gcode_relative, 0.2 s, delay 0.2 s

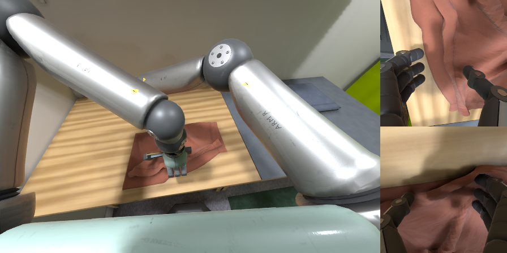R 535 135 20, 0 0 -100, 6 -100 0, 92, tips 0 -56 145, 23 54 147, 0 54 147, -23 54 147. L 332 38 89, 15 1 -99, 99 7 15, 59, tips 0 39 145, 23 -38 147, 0 -38 146, -23 -37 147. Base. Head -3 52. Camera 129 -3 574, 61 -3 -79, -5 -100 0

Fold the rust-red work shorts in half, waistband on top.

T1 G91 G1 X0.0 Y0.4 Z-0.1 A0.0 B0.0 C0.0 S90.8
T1 M100 (index) 0.0 0.9 0.1
T1 M100 (ring) 0.0 0.1 -1.5
T2 G91 G1 X-4.0 Y30.6 Z4.8 A-0.5 B3.6 C-0.1 S59.5
